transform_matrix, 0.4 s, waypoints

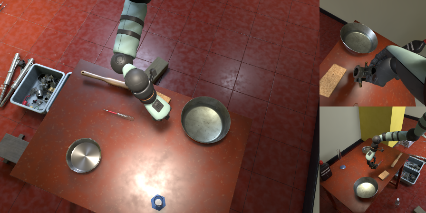R 409 184 164, -9 -18 -98, 21 96 -20, 20, tips 15 26 124, 22 61 125, 5 61 125, -12 43 56, -28 40 50. Base. Camera 753 311 1087, -36 -13 -92, -36 93 1
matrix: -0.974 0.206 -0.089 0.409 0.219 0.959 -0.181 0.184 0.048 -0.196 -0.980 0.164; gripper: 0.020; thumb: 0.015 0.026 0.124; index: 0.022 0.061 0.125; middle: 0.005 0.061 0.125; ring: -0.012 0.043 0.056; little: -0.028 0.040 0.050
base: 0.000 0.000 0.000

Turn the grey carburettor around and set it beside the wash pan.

matrix: -0.939 -0.344 0.002 0.348 -0.337 0.919 -0.205 0.208 0.069 -0.193 -0.979 0.155; gripper: 0.005; thumb: 0.017 0.042 0.120; index: 0.021 0.052 0.123; middle: 0.005 0.054 0.122
